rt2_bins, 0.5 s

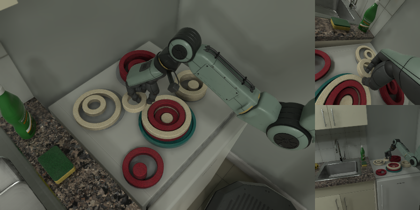R 663 106 966, -6 -3 -100, 91 40 -7, 5, tips 20 38 148, 22 73 150, 8 53 81, -13 49 71. Base. Camera 358 485 1614, 32 -49 -81, -81 -59 3

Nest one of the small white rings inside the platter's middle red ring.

0 61 100 120 126 134 126 255 128 128 128 128 128 128 128 128 128 128 128 128 128 128 128
